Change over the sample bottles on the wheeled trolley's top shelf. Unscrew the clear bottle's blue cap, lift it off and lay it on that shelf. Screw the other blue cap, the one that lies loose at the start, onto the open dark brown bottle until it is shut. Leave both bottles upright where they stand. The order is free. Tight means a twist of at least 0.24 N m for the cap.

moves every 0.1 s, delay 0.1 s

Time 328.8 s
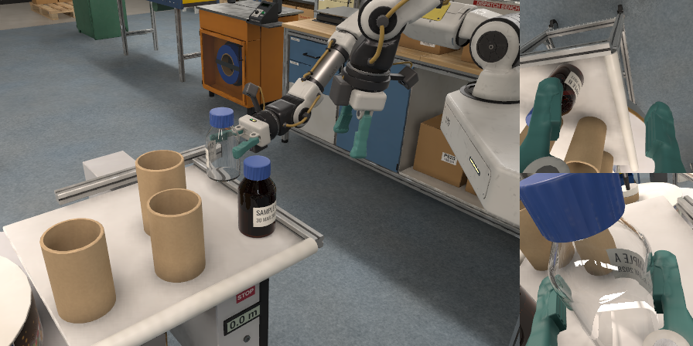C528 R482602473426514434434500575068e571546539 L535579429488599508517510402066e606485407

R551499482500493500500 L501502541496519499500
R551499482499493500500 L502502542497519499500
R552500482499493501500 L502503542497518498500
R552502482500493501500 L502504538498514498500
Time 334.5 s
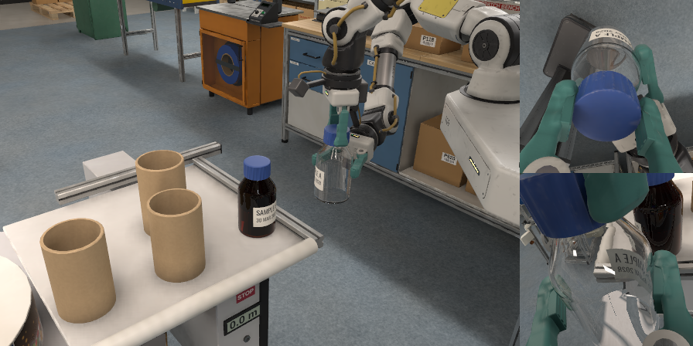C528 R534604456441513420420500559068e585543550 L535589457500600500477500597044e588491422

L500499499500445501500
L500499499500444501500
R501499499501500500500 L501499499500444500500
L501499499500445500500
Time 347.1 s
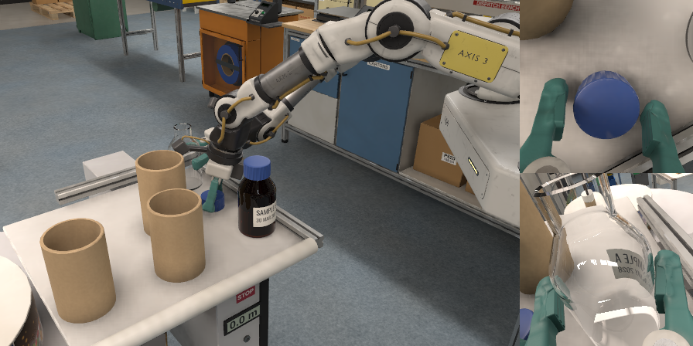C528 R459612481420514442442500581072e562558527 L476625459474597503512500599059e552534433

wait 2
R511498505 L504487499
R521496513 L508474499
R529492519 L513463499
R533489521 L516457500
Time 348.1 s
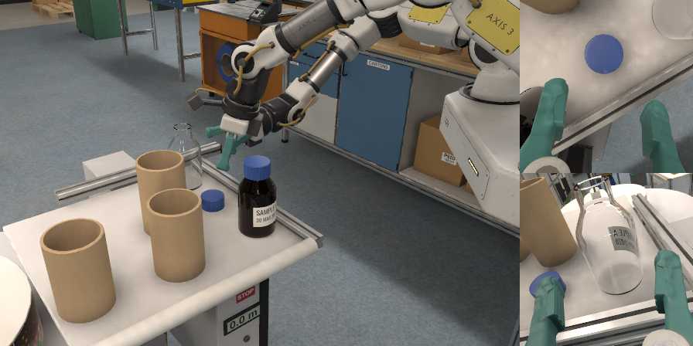C528 R477606494419514443442500582072e574548542 L484600459474596503512500599059e561515431

R527483516 L525458500
R522486513 L525460500
R513491507 L522468499
L517475498
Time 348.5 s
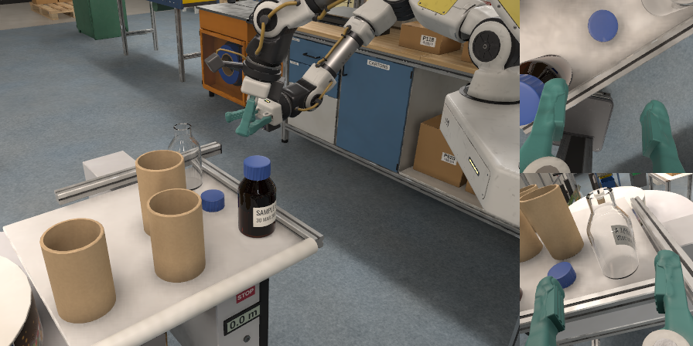C528 R487600501419514443442500582072e582539547 L494584460474596503512500599059e572503428

L509486498
hold
hold
L502500499
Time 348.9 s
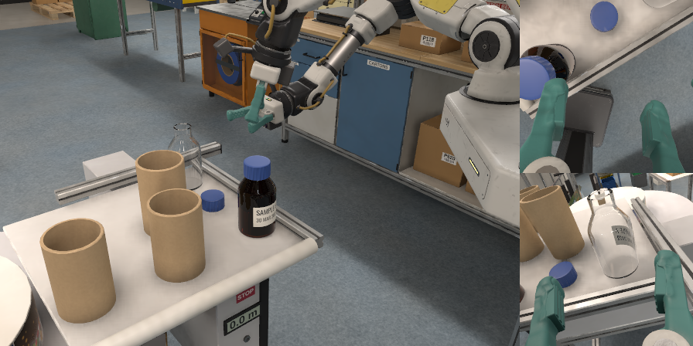C528 R487600501420514442442500581072e583538548 L497579460474597503512500599059e576499426

hold
hold
hold
hold
L500499498
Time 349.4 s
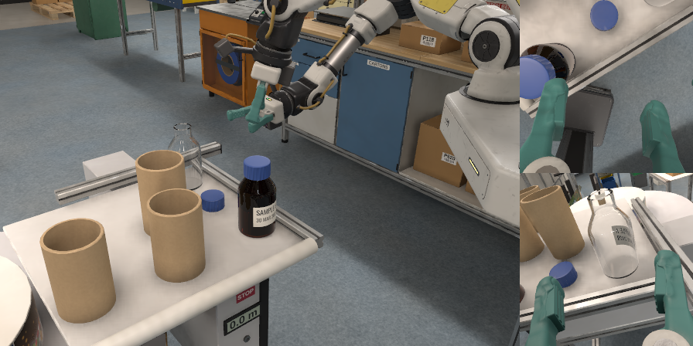C528 R487600501420514442442500581072e583538548 L497579460474597503512500599059e576499426

hold
hold
hold
hold
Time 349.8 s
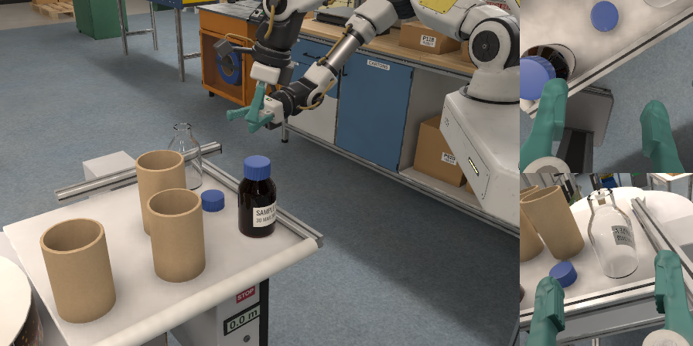C528 R487600501420514442442500581072e583538548 L497579460474597503512500599059e576499426

hold
hold
hold
hold
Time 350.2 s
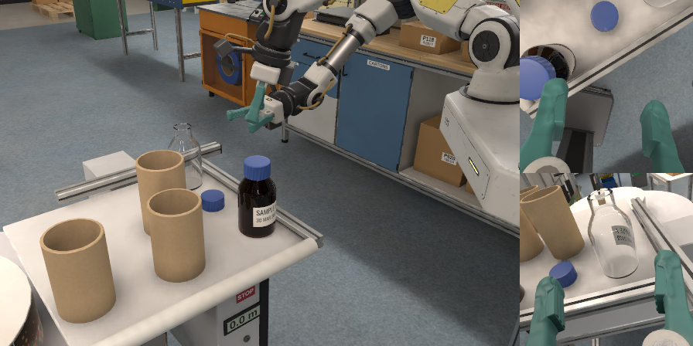C528 R487600501420514442442500581072e583538548 L497579460474597503512500599059e576499426

hold
hold
hold
hold
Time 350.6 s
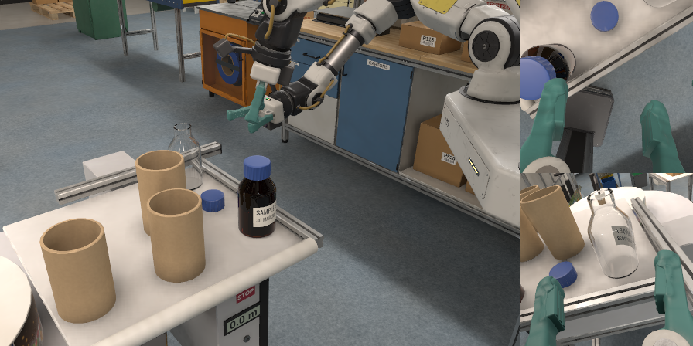C528 R487600501420514442442500581072e583538548 L497579460474597503512500599059e576499426

done
